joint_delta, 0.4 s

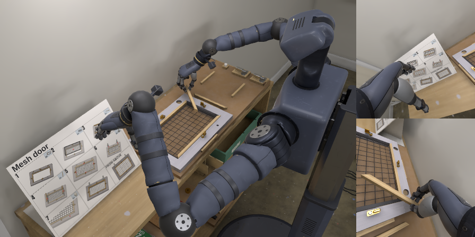R joints 88 54 -101 96 88 -41 -1, 582 -209 954, 0 0 -100, 73 68 0, 7, tips 15 35 124, 24 57 126, 6 57 125, -10 43 56, -22 42 51. L joints 55 70 -21 116 73 -97 32, 482 373 1169, 0 0 -100, -100 0 0, 96, tips 15 12 123, 21 -106 124, 4 -106 125, -13 -107 122, -28 -104 102. Torso joints 727. Base. Camera -81 951 1954, 39 -64 -66, -85 -52 0

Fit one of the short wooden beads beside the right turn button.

R469492544472644453237493t502518494i498490497m499492497r500500500l500500500 L499500500500500500500500 B500500500
